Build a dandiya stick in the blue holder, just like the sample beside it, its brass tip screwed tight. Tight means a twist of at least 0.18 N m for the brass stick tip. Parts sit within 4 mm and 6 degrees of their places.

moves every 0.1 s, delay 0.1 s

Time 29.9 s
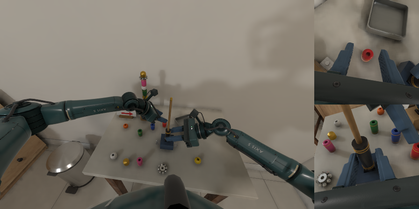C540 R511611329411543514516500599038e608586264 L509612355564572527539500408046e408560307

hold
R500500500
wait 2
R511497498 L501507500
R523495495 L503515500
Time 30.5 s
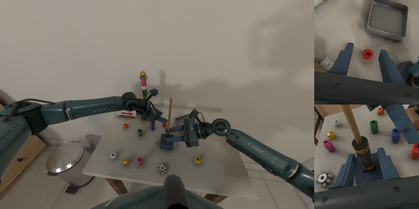C540 R512610328411543514516500599038e610586263 L509613356564572527539500408046e408561307

R531495492500501499500 L505519499
R532496488499502496503 L506519499501500500500
R529500485498504491500 L505519500
R524504482496506487503 L505517500500500500460
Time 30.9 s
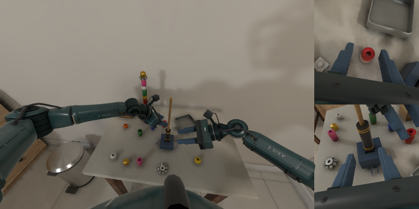C540 R526609323414549517519500598041e619580255 L511622355564572527539500408046e411565307

R521506479495507485500 L502510500500500500460
R521507478495507484503 L500503499500500500460
R522507478496507484500 L500500500500500500464
R522507479496507484500
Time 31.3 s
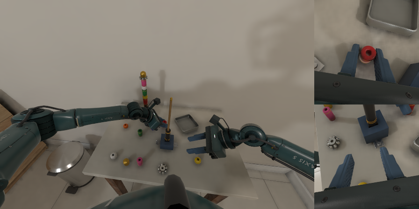C540 R535612314430568521530501595047e626570249 L512624355564572527539500408023e412566307

R520506480496506485500
R518505482496505487500
R511504489497503493500
R503502496499501498503
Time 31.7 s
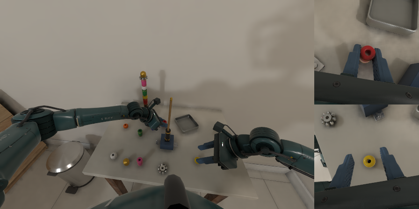C540 R542614307445581522537500593047e629565246 L512624355564572527539500408022e412566307

hold
L500500500
hold
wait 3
L500488500
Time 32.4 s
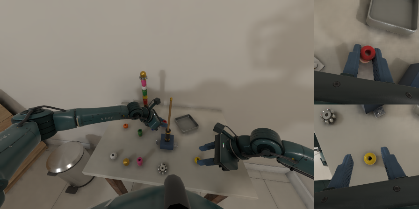C540 R542614307445581522537500593050e629565246 L512624355564572527539500408022e412566307

L500475499
L498464494500502500500
L496458488500504500500e488478501
L495454483500506500500e485476499
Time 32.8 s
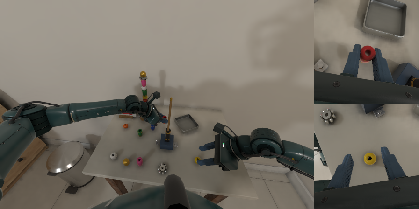C540 R542614307445581522537500593050e629565245 L511610353565572526537500407022e408560308

L494454480500507500500e485478497
L494454479500508500500e485478496
L494454478500508500500
L493454477500508500500
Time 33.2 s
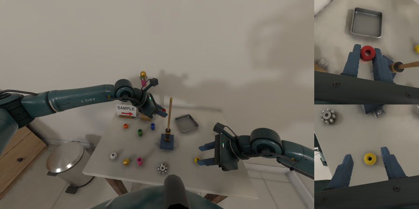C540 R542614307445581522537500593050e629565246 L508590344567572519527501404022e402550306

L493454477499508500500
L493454478499508500500
L494454478500508500500
L493454478500508500500
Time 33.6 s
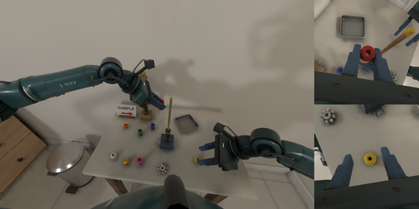C540 R542614307445581522537500593050e629565246 L505570334569572511516501401022e397542304

L493455479500507500500
L494461482500506500500e497482497
L496471486499505500500
L498484492499503500500
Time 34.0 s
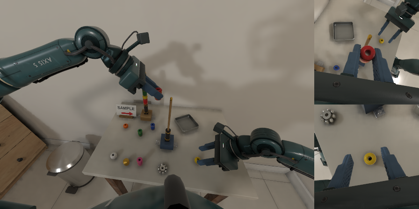C540 R542614307445581522537500593050e629565246 L502553327569572505507500400022e396535303

hold
hold
hold
L511500503
L521501505
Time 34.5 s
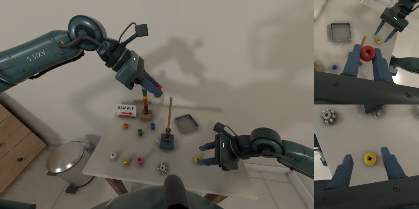C540 R542614307445581522537500593050e629565246 L503552326569572504506500400022e397534304

L524502505
L521502504
L513504502
L506506501
